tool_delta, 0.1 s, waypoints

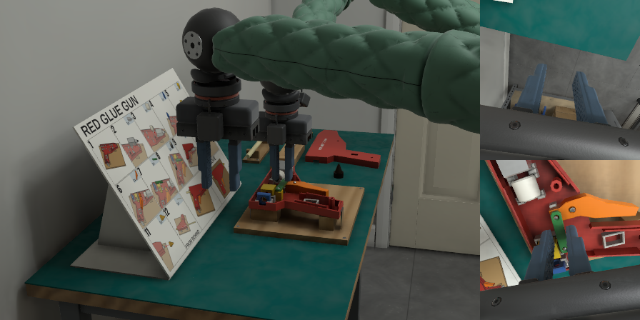R 69 505 1235, 0 100 0, 94 0 -34, 16. L -40 382 914, 0 100 0, 96 0 -28, 32. Base. Camera 594, -1 36 93, 100 3 0

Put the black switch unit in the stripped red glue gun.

R518498485500500500529 L500500500500501502500 B500500500
